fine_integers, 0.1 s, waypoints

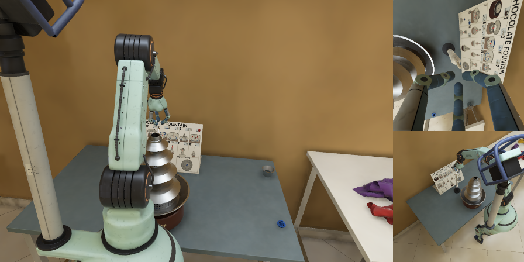R 556 51 385, 23 2 -97, 81 -56 18, 17, tips 0 -16 145, 14 9 144, -15 9 145. Base. Camera -509 -226 913, 88 7 -47, 10 -99 4
55558,5096,38502,26810,14198,3199,1743,0,-1650,14476,1438,856,14437,-1460,852,14464,0,0,0

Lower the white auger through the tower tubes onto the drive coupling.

56633,5253,38080,26750,14165,3455,2627,0,-2146,14706,1823,1074,14689,-1815,1052,14671,-13,-35,0
